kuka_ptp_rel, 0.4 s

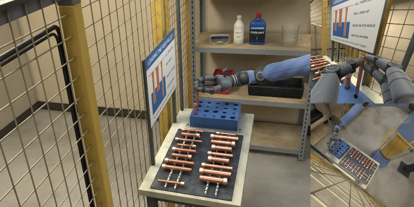R joints 42 62 -62 74 5 46 150, 926 -462 190, 61 79 0, 79 -61 11, 8, tips 0 -15 176, 15 18 178, -15 13 178. Torso joints 834. Base. Camera 139 1022 976, 52 -72 -46, -83 -55 -7

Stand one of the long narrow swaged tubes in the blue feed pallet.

PTP_REL {A1 -0.33, A2 -0.56, A3 0.05, A4 -0.85, A5 0.06, A6 0.46, A7 -0.38}
GRIP(0.0)
